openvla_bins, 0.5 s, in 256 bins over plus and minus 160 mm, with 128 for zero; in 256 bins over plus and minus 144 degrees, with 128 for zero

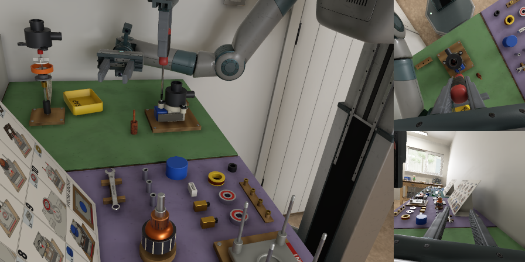R -217 -140 895, 5 49 -87, -99 -6 -9, 50. L -89 -218 930, -10 87 48, -9 47 -88, 29. Base. Camera 484, 10 -87 -48

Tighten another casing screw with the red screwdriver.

128 128 128 128 128 128 100 129 128 126 133 81 102 0 128 128 128
